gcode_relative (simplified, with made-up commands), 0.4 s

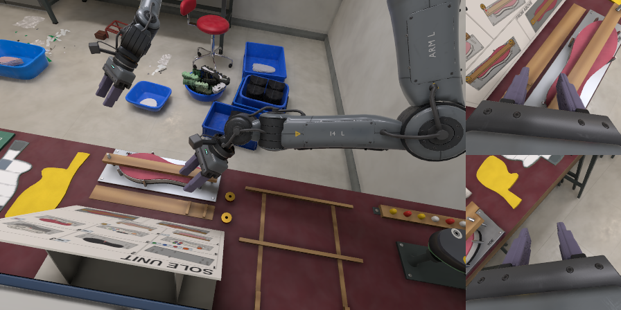R 483 -220 112, 70 0 -72, 0 -100 0, 47. L 432 179 90, 67 -17 -73, -37 -92 -12, 48. Base. Camera 580 458 646, -44 -39 -81, -76 64 10

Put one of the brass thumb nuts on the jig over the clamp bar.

T2 G91 G1 X-16.5 Y60.2 Z-5.2 A-3.4 B0.5 C15.4 S48.5
